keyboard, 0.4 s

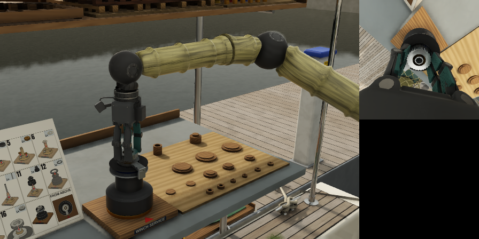R -136 479 1060, 0 100 -1, 28 1 96, 53. Camera 684, 0 34 94, 100 -1 0

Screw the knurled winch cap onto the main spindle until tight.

> d1 f1 s1 e46 x6
